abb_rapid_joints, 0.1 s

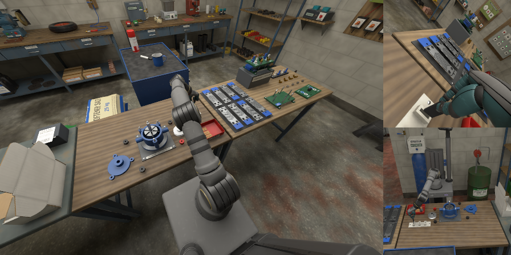R joints -4 54 -26 56 -17 66 85, 600 -186 99, 0 0 -100, 1 -100 0, 0, tips 12 32 105, 14 45 106, 6 37 56. Torso joints 513. Base. Camera 8 125 659, 56 -28 -78, -45 -89 0
MoveAbsJ [-4.3,54.5,-26.0,55.6,-17.0,66.4,85.1], vmax, fine, tool0;
g_MoveTo 0.0;
Set_thumb [12.5,31.6,104.9];
Set_index [13.7,44.6,105.9];
Set_middle [5.7,36.7,55.8];
Set_torso [512.7];
Set_base [0.0,0.0,0.0];

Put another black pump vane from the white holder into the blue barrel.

MoveAbsJ [-5.2,52.3,-25.9,58.7,-17.7,64.2,83.8], vmax, fine, tool0;
Set_thumb [13.4,39.1,102.4];
Set_index [14.8,38.4,103.1];
Set_middle [5.7,36.7,55.7];
Set_base [-0.1,-0.1,0.0];
